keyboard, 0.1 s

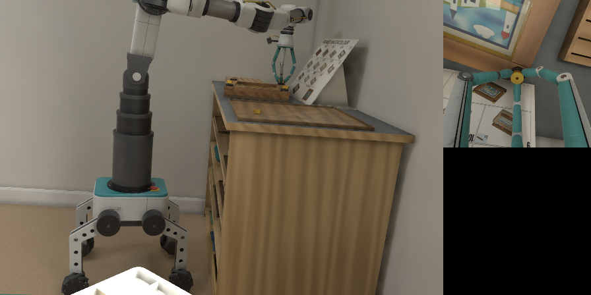R 288 149 2029, 0 100 0, 24 0 97, 19, tips 0 -16 198, 14 8 199, -13 8 199. Base. Camera 1016, 2 23 97, 100 -8 0

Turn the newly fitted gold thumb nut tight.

> x15 thumb 0 -3 1 index 2 1 1 middle -2 1 1
